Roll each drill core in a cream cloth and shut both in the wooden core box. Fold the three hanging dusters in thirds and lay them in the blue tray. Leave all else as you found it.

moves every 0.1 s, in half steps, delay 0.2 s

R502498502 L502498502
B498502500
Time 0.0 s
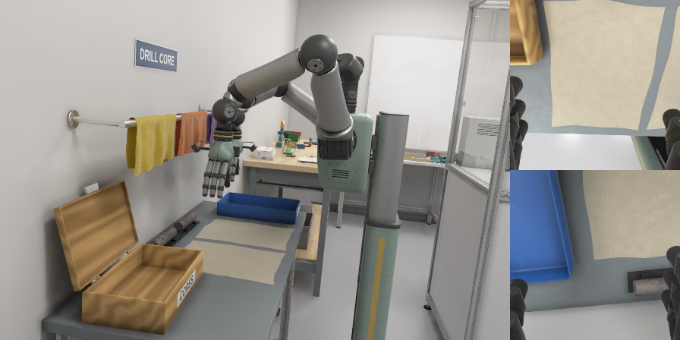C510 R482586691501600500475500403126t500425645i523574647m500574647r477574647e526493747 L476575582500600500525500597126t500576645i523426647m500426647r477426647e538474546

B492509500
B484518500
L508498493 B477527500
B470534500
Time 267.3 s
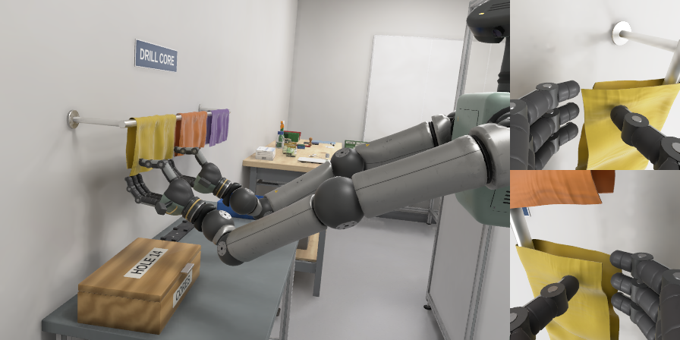C510 R443554566412455513455589507030t500475645i523523647m500523647r477522646e571549572 L429554513414455525544411488029t500524645i523477646m500477647r477477646e541550451

hold
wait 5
R508490500502498502500t500503500i500496500m500496500r500497500 L504490498t500497500i500503500m500505499r500502500
R508484500t500504500i500495500m500495500r500496500 L506484498502500500500t500495500i500504500m500506499r500504500
R506480498i500495500m500495500r500496500 L506482500i500504500m500506499
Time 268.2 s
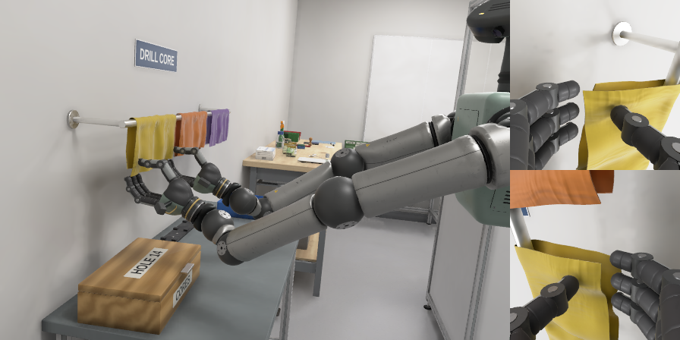C510 R443554566412455513455589506030t500475645i523523647m500523647r477522646e571549571 L429554513414455525544411488029t500524645i523477646m500477647r477477646e541550451

R504480498t500504500i500495500m500495500r500496500 L504484500t500495500i500504500m500505500r500504500
R504484500t500504500i500495500m500495500r500496500 L504484498t500495500i500504500m500504500r500504500
R504488500t500504500i500495500m500495500r500496500 L504486498t500495500i500504500m500504500r500504500
Rt500504500i500495500m500494500r500496500 Lt500495500i500504500m500505500r500504500
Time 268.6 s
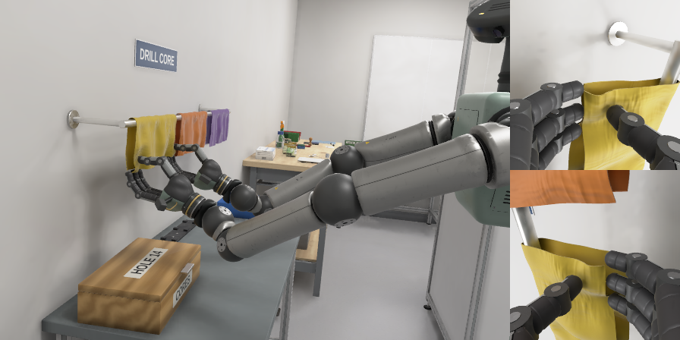C510 R443551566412454512454589507021t500479645i523518647m500518647r477518646e570547574 L429551513414455524544411487019t500520645i523481646m500483646r477481646e540548450

Rt500504500i500495500m500494500r500496500 Lt500495500i500504500r500504500
Rt500504501i500495500m500494500r500496501 Lt500495500i500504500m500505500r500504500
Rt500504501i500494500m500494500r500495501 L504496498t500495500i500504500m500505500r500504500
Rt500504500i500494500m500494500r500495500 Lt500495500i500504500m500505500r500504500
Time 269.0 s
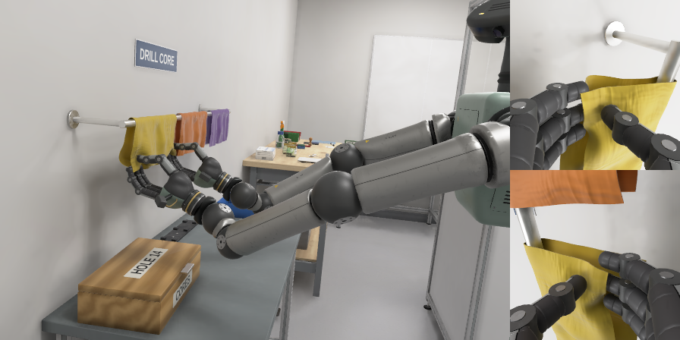C510 R443550566412454512454589507010t500484645i523512647m500511647r477514646e570546575 L429550513414455524544411487008t500514645i523486646m500488646r477485646e539547449

Rt500506500i500494500m500494500r500493500 Lt500495500i500504500m500505500r500504500
Rt500506500i500494500m500494500r500493500 Lt500495500i500505500m500505500r500504500
Ri500494499r500494499 Lt500494499i500505500m500506499r500504500
Rt500507499r500494499 Lt500498499i500505500m500503499r500504500
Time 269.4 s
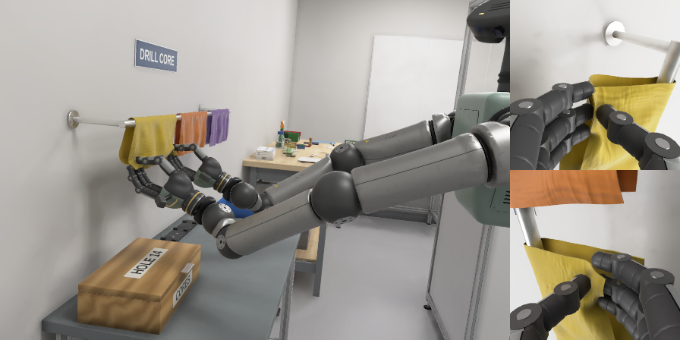C510 R443550566412454512454589507001t500487645i523506647m500506647r477508647e570546575 L429550513414455525544411487001t500510645i523490646m500492647r477490646e539547449

Rt500507497m500493497r500497499 Li500505500r500504500
Rt500512495i500496498m500490496r500495498 Li500505500r500505500
Rt500516492i500494497m500487494r500494497 Li500505500r500505500
Rt500516492r500494497 Li500503500r500505500
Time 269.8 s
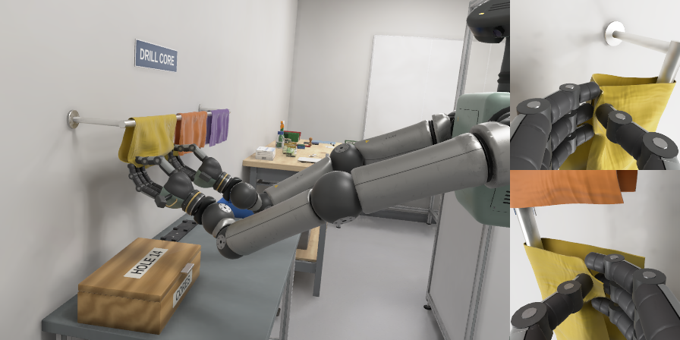C510 R443550566412454512454589507000t500489647i523500646m500506649r477502647e570546575 L429550513414455525544411487001t500510646i523495647m500492648r477494646e539547449

Lt500492497i500502499m500506498r500501499
Lt500487495i500503498m500508497r500503498
Lt500484493i500505497m500511496r500504497
hold
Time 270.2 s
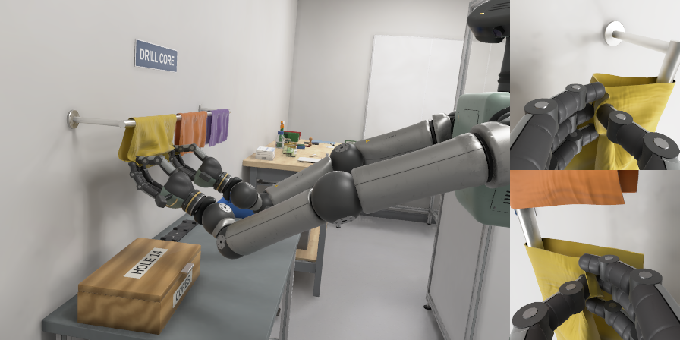C510 R443550566412454512454589507000t500492645i523495644m500508649r477496644e570546575 L429550513414455525544411487001t500510646i523500647m500492648r477499647e539547449

hold
Lt500486493
hold
hold
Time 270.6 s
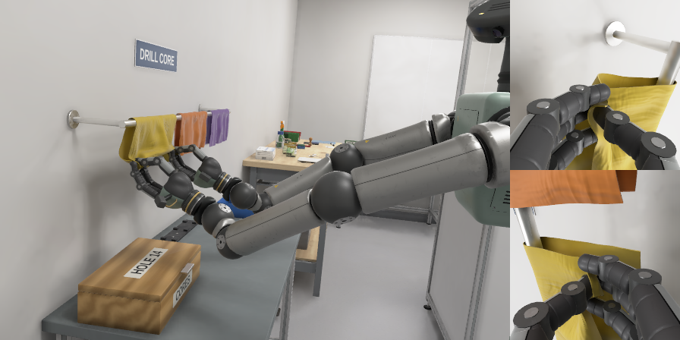C510 R443550566412454512454589507000t500494644i523495644m500508650r477496644e570546575 L429550513414455525543411487000t500507645i523504644m500490649r477501644e539547449

hold
hold
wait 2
R508496498498500494500 L508496498498500496500
R514494497499500488500 L514494497497500490500
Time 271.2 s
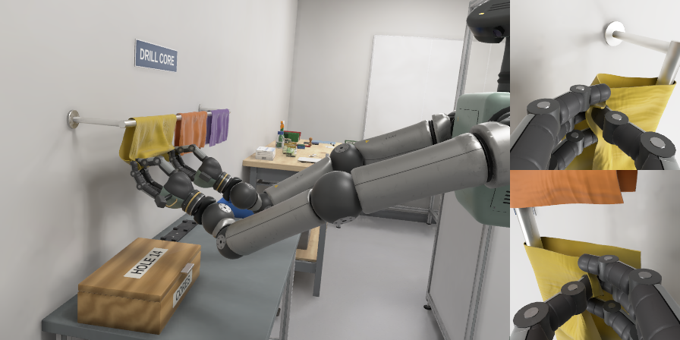C510 R443550566412454512454589507000t500494644i523495644m500508650r477496644e570546575 L429550513414455525544411487000t500506645i523504644m500489649r477501644e539547449

R518490495499500486500 L518492495495500488500
R518492493497500486500 L520492497495502488500
R516492495497500486500 L516492497495502486500
R516492495499498486500 L516492497497502486500
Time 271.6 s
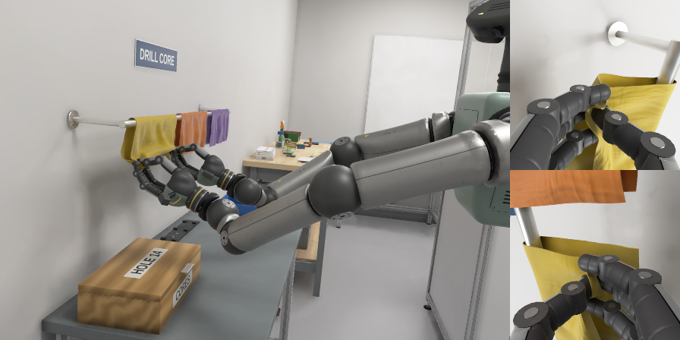C510 R445550565409461513461592506000t500494644i523495644m500508649r477496644e572541583 L431549513412461525538408489000t500506644i523504644m500489649r477501644e536542442

R516494495499498486500 L516492497497500488500
R514494497499500488500 L516494497497500490500
R510494499498500492500 L510494497496502494500
hold
